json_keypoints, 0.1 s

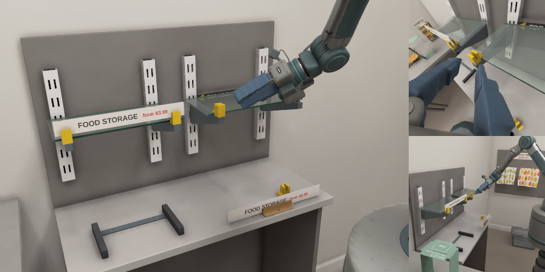R 590 237 319, 16 83 -53, 72 -47 -51, 35. Base. Camera -379 381 602, 93 -3 -36, -5 -100 -2
{"arm": {"points": [571.0, 136.7, 382.2, 570.4, 249.3, 332.5, 610.0, 223.8, 304.5]}, "base": [0.0, 0.0, 0.000]}

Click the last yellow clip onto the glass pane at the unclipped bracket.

{"arm": {"points": [554.0, 128.0, 373.7, 572.3, 239.8, 325.5, 600.1, 207.1, 291.4]}}
